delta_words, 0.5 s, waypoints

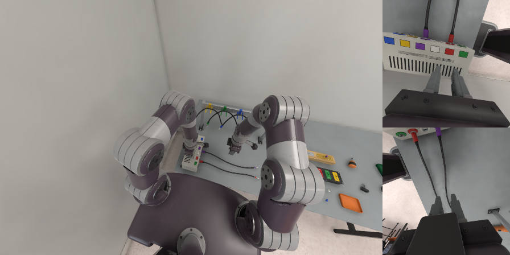R 248 725 334, 0 100 -1, 28 1 96, 24. L -3 771 336, 0 100 0, -27 0 -96, 28. Base. Camera 1690, 0 82 57, 100 0 0

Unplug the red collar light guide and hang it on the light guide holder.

R left 25 down 113 near 67 cw 4 L right 83 down 29 near 25 B500500500
